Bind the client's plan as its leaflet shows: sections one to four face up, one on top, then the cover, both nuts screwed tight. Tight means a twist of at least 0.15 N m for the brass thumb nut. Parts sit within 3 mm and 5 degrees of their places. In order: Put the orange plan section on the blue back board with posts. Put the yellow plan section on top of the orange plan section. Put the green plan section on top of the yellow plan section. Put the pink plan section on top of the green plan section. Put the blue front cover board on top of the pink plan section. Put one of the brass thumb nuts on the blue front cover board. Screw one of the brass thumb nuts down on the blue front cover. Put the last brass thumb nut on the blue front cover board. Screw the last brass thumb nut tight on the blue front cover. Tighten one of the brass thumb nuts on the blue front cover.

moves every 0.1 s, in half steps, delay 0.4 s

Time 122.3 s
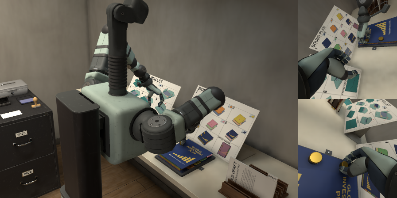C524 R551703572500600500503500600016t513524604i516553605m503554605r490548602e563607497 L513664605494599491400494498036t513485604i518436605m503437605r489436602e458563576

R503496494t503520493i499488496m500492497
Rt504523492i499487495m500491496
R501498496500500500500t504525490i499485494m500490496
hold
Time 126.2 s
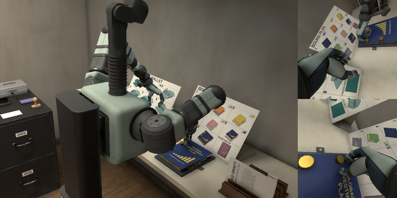C524 R557703572500600500509500600025t512520605i518558605m503558606r489557602e564606497 L514664605494599491400493498036t513485604i518436605m503437605r489436602e459563576

R486498454500472500500t502504500
R524500457500472500500
R554500477500472500500t499500500
R570500504500472500500
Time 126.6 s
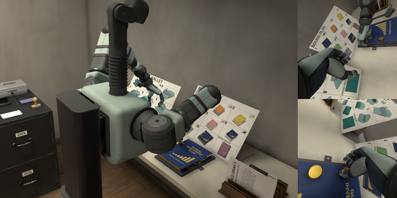C524 R544702573500600500489500599026t512519605i518558605m503557606r489558602e562605498 L513664605494599491400494498036t513485604i518436605m503437605r489436602e458563576

R569504524498474500500r499495500
R565506543500476498500m499501500r499494500
R532510533498476498500
R482508500498474500500r500499500
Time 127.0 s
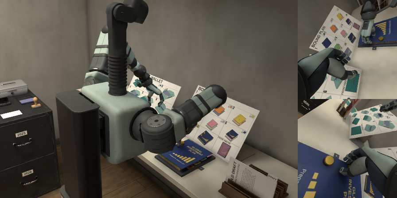C524 R548701567499600501467499594024t513521605i518558605m504558606r490563603e566605494 L513663605494599491400494498036t513485604i518436605m503437605r489436602e458563576

R462496483500480500500r500501500
hold
hold
hold
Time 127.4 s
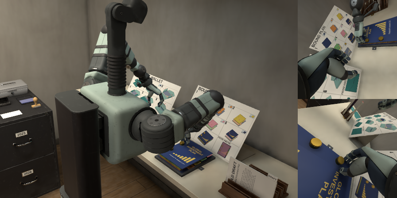C524 R556703573500600499449500586024t513521605i518558605m504558605r489557602e564611497 L514664605494599491400493498036t513485604i518436605m503437605r489436602e459563577

R502502498500500500500
hold
hold
hold
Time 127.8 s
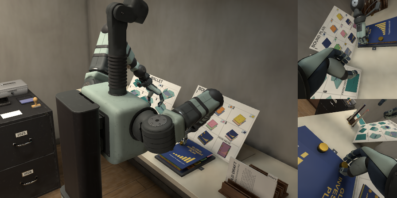C524 R551702571500600500443500582025t512521605i518558605m504558605r489558602e564610497 L513663605494599491400494498036t513485604i518436605m503437605r489436602e458563576

hold
R500498498t500502500i500499500r501499500
Rt500505500i500496500m500496500r501495500
R500498500t500506500i500495500m500495500r500494500
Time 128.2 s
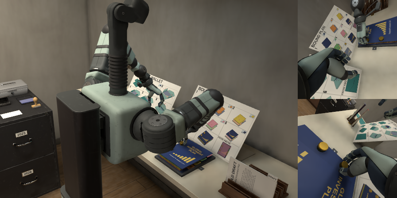C524 R552703571500600500443500582025t512521605i518558605m504558605r489558602e564609497 L513664605494599491400494498036t513485604i518436605m503437605r489436602e458563576

R500498500t500501499i500494500m500495500r500494500
Rt500503499i500499500m500499500r500495500
Rt501516496i500494498m500497499
Rt502528490i499488495m500494497
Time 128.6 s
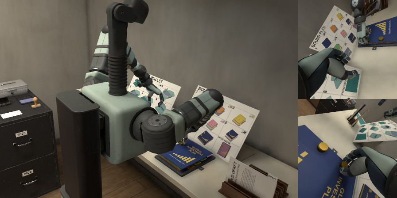C524 R552703571500600500443500582021t513522605i518556606m504557605r490556602e564610497 L513664605494599491400494498036t513485604i518436605m503437605r489436602e458563576

Rt503535485i499483493m500492496
R500498500502508500500t503533485m500491496
R500496502500546500500r500499500
R500496502500588498500
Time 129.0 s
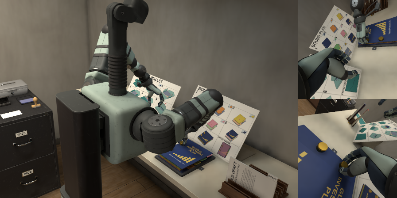C524 R552703572500600499443500582018t513523605i518553605m504555606r490550603e564610497 L513664605494599491400494498036t513485604i518436605m503437605r489436602e458563576

R500496502500612498500e498486500
R502496502500618498500
R506496503500618498500t512531486m501488495
R508496503501612496500t517530486i499487495m501487495
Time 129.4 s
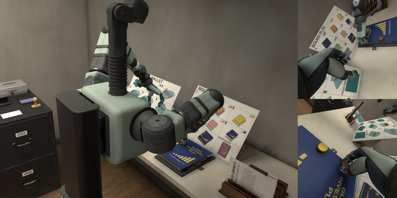C524 R552703571500600499461501592016t511525605i518553605m503555605r490549602e564607496 L513664605494599491400494498036t513485604i518436605m503437605r489436602e458563577

R510494499503572496500t518531486i499489495m500486494r500497498
R513494496503532496500t513530486i499493497m500485494r501494497
Rt498517491i499494497m500489496
Rt496512494i499489496r500498499
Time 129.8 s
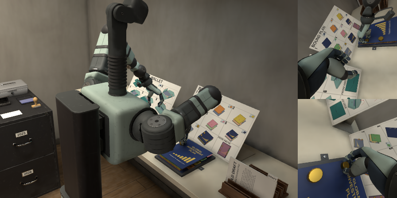C524 R550703572499600499541501591014t504526604i518548604m504558606r490550603e557608502 L513664605494599491400494498036t513485604i518436605m503437605r489436602e458563576

R499498494500500500500m500491497
Rt496512493
Rt496513493i498486494m500490497
R501498492i497485494
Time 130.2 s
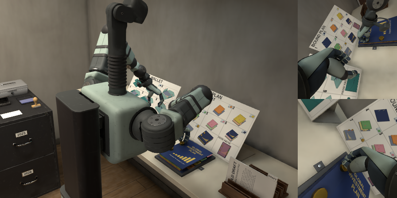C524 R551702574500600501560500580000t521544598i518547603m504553604r490545600e555609504 L513664605494599491400494498036t513485604i518436605m503437605r489436602e458563576

Rt497513493
R503500490t496507496i499489496m501493497r500502501
R506500487498498498500t494491502i501500499m501501498r500509502
R506500485t493476505i501511501m500507500r500513502
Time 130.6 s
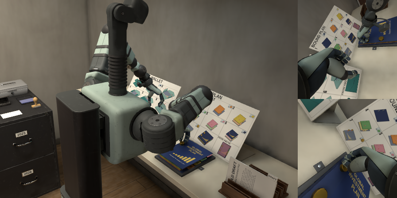C524 R551702574499600501560499580000t520544599i518549604m503552605r490545600e555609504 L513664605494599491400494498036t513485604i518436605m503437605r489436602e458563576

R506500487496496499500t493474505i501512501m500508500r500512501
R504502486496494499500t491471506m500507501r500508500
R502504484498486500500t489469505m500503500
R502506484498456500500t487469505i500501500
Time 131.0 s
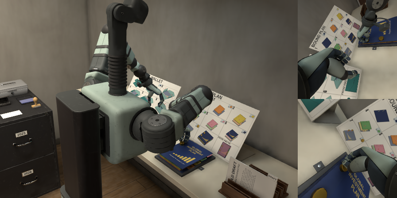C524 R551702574500600501559499580000t521542599i517551605m504555605r490553602e555609504 L513664605494599491400494498036t513485604i518436605m503437605r489436602e458563576

R503502492500420500500t492484501
R501500496500396500500t500502500
R498498498502390502500t503509500
R498496498502390502500t503510500
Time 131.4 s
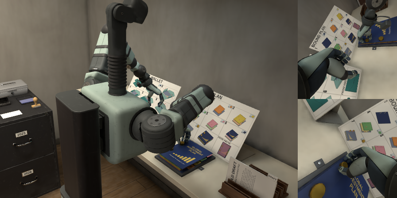C524 R552702572500600500547500588036t511512604i518561606m503561605r490561602e558607501 L513664605494599491400494498036t513485604i518436605m503437605r489436602e458563576

R499498496502392502500t502506500
R499498494502426500500
R499498496502468500500
hold
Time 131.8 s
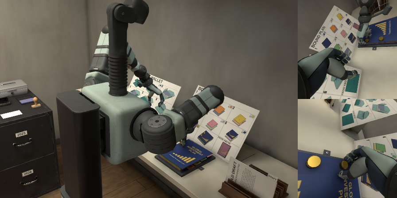C524 R552703572500600499473501596033t511515605i518561606m503561605r490561602e564606496 L513664605494599491400494498036t513485604i518436605m503437605r489436602e458563576

hold
hold
hold
hold
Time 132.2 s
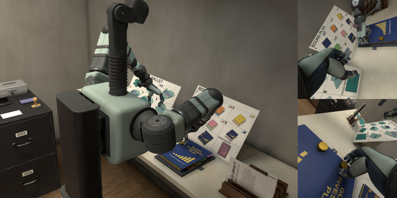C524 R552702571500600500443500582030t512518605i518561606m503561605r490561602e563609498 L513664605494599491400494498036t513485604i518436605m503437605r489436602e458563576

hold
R502498498t500501500i500498500m500499500r500499500
R504498501t500505500i500494500m500496500r500495500
Rt500508500i500491500m500492500r500492500
Rt500510500i500494500m500490500r500495500
Rt500500499i500496500m500495500r500495500
Rt501502499m500499500r500495500
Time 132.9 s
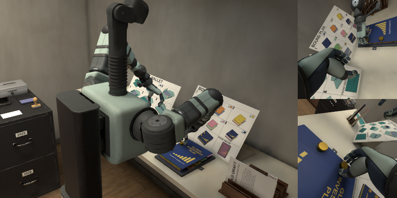C524 R552702572500600500443500582029t512518605i518560606m503560605r490560602e563609498 L513664605494599491400494498036t513485604i518436605m503437605r489436602e458563576

Rt502514496i500490497m500497498r500493500
R501498496500506500500t503526491i499485494m500494497
R499498496500540500500t504534486i499481492m500492496e509494493
R498498498500578500500t504532486
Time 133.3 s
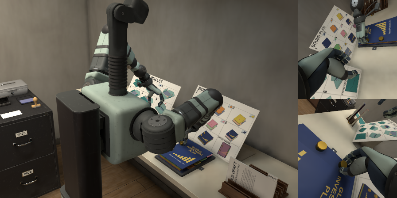C524 R552702572500600500443500582020t512521605i518555606m503553606r490553602e563609498 L513664605494599491400494498036t513485604i518436605m503437605r489436602e458563576

R498496498500600500500
R500496500500604498500t510530487m501492497
R502496500500604498500t514529488i498481493m501490496
R504496501500596498500e463516533
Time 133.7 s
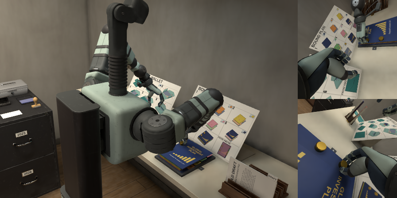C524 R552703572500600500460500592016t509524604i518553606m503552605r490547602e565607496 L513664605494599491400494498036t513485604i518436605m503437605r489436602e458563576

R504494499500562498500t518529487i497483493m501488495
Rt518529487m501492497
Rt517527488i499480491m500498499
Rt514523490i501482493
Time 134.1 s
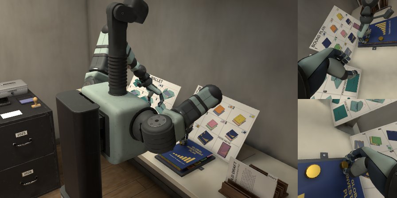C524 R552703572500600500532500595014t503526603i519552605m503552605r490547602e560607500 L513664605494599491400494498036t513485604i518436605m503437605r489436602e458563576

R496498499500500500500
hold
Rt510521490
Rt503518492i501486495m500497500r500497500
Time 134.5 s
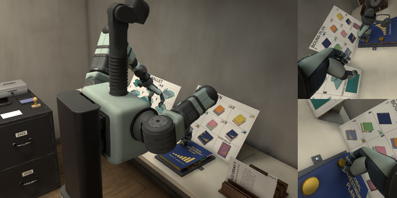C524 R555703571501600500550500587007t510530603i520553606m504545602r490547602e559607501 L514663605494599491400494498036t513485604i518436605m503437605r489436602e458563576

Rt502510496
hold
R477498503t502505498i500490496m501499500r500501500
R473498506499494504500t500492501i500501499m500506501r500508500
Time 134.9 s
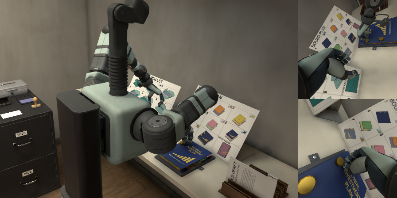C524 R556703571502600500551499586000t513543598i516546604m503546602r490547602e559607501 L513664605494599491400494498036t513485604i518436605m503437605r489436602e458563576

R471498506501492506500t499478504i501511501m500512502r500510500
R471498504501492504500t500474505i501514502m500512502r500513500
R478500499499490504500t504471506i501513501m500510501
R480504495497486504500t507471506i500506500r500506500
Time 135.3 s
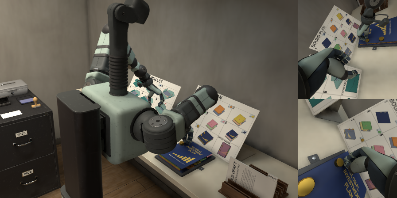C524 R556703571502600499551499586000t513544599i517546605m503545603r490545602e558607502 L513664605494599491400494498036t513485604i518436605m503437605r489436602e458563576

R481506491497464504500t509471505i500501499m500502500
R489504494500432502500t512482502
R499500496500412502500t503502501i499499500
R503500494502404502500t499510500
